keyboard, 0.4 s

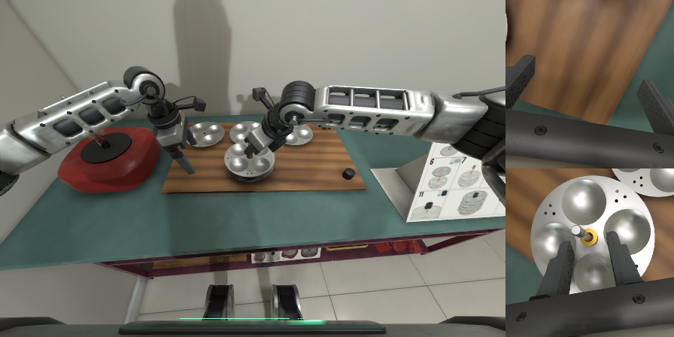R 3 340 365, -38 86 36, 68 -1 74, 36. L -182 358 354, 17 98 4, 18 1 -98, 110. Base. Head 0 50. Camera 454, 0 77 64, 100 0 0

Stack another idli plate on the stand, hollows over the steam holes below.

R> d23 r61 w21 e7 j1 z40 L> r3
